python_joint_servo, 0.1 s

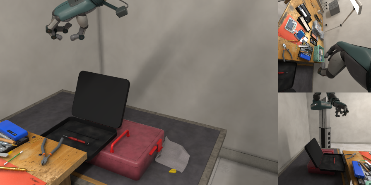R joints -73 68 78 -16 -35, 277 683 454, 41 19 -89, -17 98 13, 10, tips 18 29 106, 18 65 107, 6 43 74. Torso joints 936. Camera -467 709 616, 87 -28 -41, -31 -95 1
arm.servo_j([-1.272, 1.185, 1.357, -0.284, -0.602])
arm.gripper.move(0.010)
arm.move_thumb(0.018, 0.029, 0.106)
arm.move_index(0.018, 0.065, 0.107)
arm.move_middle(0.006, 0.043, 0.074)
torso.move(0.936)

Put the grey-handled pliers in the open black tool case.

arm.servo_j([-1.312, 1.263, 1.124, -0.101, -0.679])
arm.gripper.move(0.011)
arm.move_thumb(0.018, 0.028, 0.107)
